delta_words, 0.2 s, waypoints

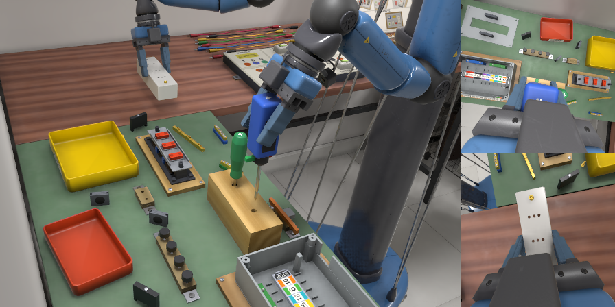R -166 594 1240, 20 90 -38, -89 0 -45, 55. L 81 427 690, -45 86 -22, -44 1 90, 46. Base. Camera 684, 4 57 82, 100 -8 0

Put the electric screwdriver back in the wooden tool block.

R left 3 down 37 away 7 tipaway 0 close 10 L up 1 close 10 B500500500
